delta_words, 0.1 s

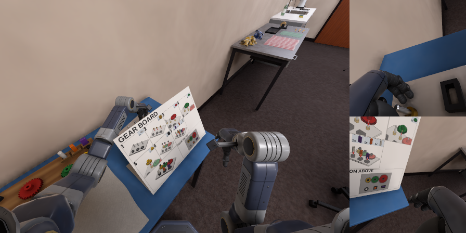R 183 466 272, 0 100 0, 0 0 100, 96, tips 15 -12 123, 21 106 124, 4 106 125, -13 107 122, -28 104 102. L -196 608 582, 0 100 0, -15 0 -99, 43, tips 15 -18 124, 24 -76 125, 6 -76 125, -10 -40 64, -21 -39 59. Base. Head 0 46. Camera 1476, 0 72 70, 100 0 0

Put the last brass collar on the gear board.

R right 0 L up 1 close 2t500499500i500501500m500500500r500500502l500500500 B500500500
